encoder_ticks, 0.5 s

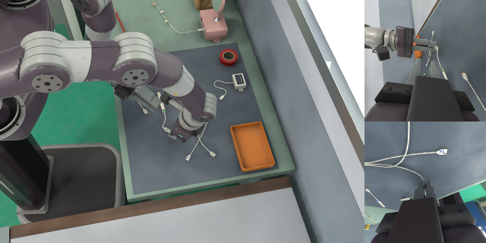R joints -8 75 12 65 17 47 20, 459 -87 36, -32 18 -93, -45 -89 -2, 10. L joints -31 49 63 87 -1 -83 -91, 401 -22 102, 76 -48 -43, -36 24 -90, 24. Torso joints 832. Base. Camera 440 -646 1086, 4 49 -87, 100 -5 1
1961,2898,2189,2785,2245,2579,2276,10,1693,2600,2769,3039,2036,1098,1014,24,832,0,0,2048

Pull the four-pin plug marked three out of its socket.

1984,2940,2163,2738,2274,2658,2312,0,1592,2617,2731,3002,2129,1159,1039,24,832,0,0,2048
